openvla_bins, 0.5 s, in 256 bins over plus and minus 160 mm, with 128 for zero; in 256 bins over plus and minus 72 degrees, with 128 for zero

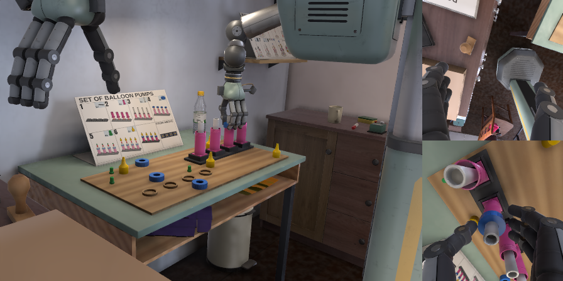R 67 -63 1327, -6 96 27, 50 26 -83, 48, tips 0 -33 145, 23 32 146, 0 32 147, -23 32 147. L -189 -73 518, -5 96 26, 47 -21 86, 126, tips 0 76 145, 23 -74 147, 0 -74 147, -23 -74 147. Base. Camera 398, 5 -96 -26

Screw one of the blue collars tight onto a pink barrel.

128 128 128 134 29 101 98 128 128 128 128 128 128 128 127 128 128 128 128 128 128 128 128 128 128 255 128 128 128 128 128 128 128 128 128 128 128 128 128 128 128
